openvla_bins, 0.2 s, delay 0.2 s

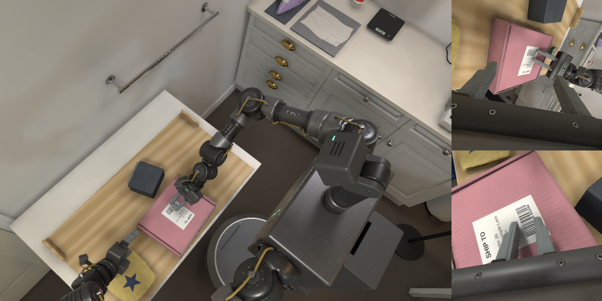R -204 222 1228, -61 69 39, -66 -71 23, 23. L -323 318 1034, 27 -31 91, 40 -82 -40, 88. Base. Camera 2136, 11 -41 -91

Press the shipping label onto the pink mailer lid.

144 101 121 128 128 128 54 128 128 128 128 128 128 205 128 128 128
